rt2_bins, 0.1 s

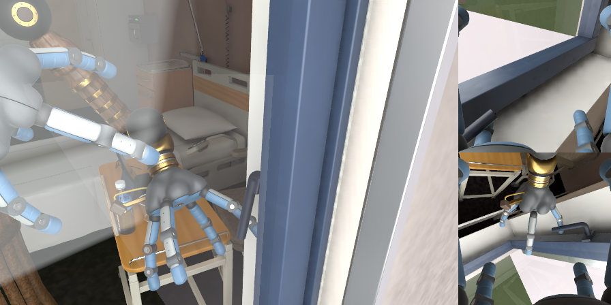R 465 -186 1350, 21 73 -64, 97 -25 3, 195, tips 0 -110 179, 109 0 179, 0 109 179, -109 0 179. L 605 -95 1086, 51 -49 -71, -85 -16 -50, 195, tips 0 110 179, 110 0 179, -3 -117 175, -110 0 179. Camera 719 -551 1523, -13 90 -42, 99 15 1

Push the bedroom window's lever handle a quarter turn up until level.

0 128 127 128 128 128 128 0 128 128 128 128 128 128 128 128 128 128 128 128 119 121 131 130 124 122 0 128 128 128 128 128 128 129 129 128 128 128 128
